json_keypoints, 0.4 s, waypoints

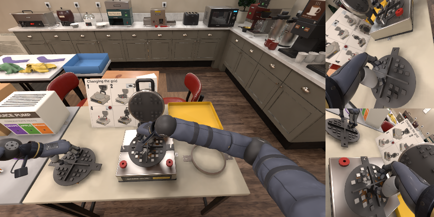R 467 51 933, 0 0 -100, 72 69 0, 30, tips 15 24 124, 24 69 125, 6 69 126, -10 40 66, -22 39 59. L 436 408 869, 0 -1 -100, -59 81 0, 30, tips 15 -24 125, 23 -69 126, 6 -69 126, -10 -40 66, -21 -39 59. Base. Camera 133 -5 1465, 72 -5 -69, -6 -100 0
{"right": {"points": [467.2, 51.2, 1053.3, 449.1, 33.9, 933.3, 485.4, 68.5, 933.3], "thumb": [15.2, 24.1, 124.0], "index": [23.8, 69.1, 125.0], "middle": [6.5, 69.3, 125.6], "ring": [-9.8, 40.4, 65.6], "little": [-21.6, 38.7, 59.0]}, "left": {"points": [436.6, 408.4, 988.9, 421.5, 427.8, 868.9, 450.9, 387.5, 869.0], "thumb": [14.9, -24.3, 124.5], "index": [23.3, -69.0, 125.6], "middle": [6.3, -69.5, 125.5], "ring": [-10.2, -40.1, 66.2], "little": [-21.2, -39.4, 59.1]}, "base": [0.0, 0.0, 0.000]}

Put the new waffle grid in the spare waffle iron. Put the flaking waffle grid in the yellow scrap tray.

{"right": {"points": [468.1, 50.9, 1033.8, 449.9, 33.7, 913.7, 486.7, 68.3, 913.8], "thumb": [15.3, 23.9, 124.0], "index": [23.8, 69.3, 125.0], "middle": [6.5, 69.2, 125.6], "ring": [-9.8, 40.4, 64.9], "little": [-21.4, 38.8, 59.1]}, "left": {"points": [435.0, 406.2, 969.2, 420.0, 427.0, 849.3, 449.4, 386.7, 849.0], "thumb": [14.9, -24.6, 125.0], "ring": [-10.2, -40.0, 66.2], "little": [-21.5, -39.4, 58.5]}, "base": [-0.1, 0.0, 0.000]}
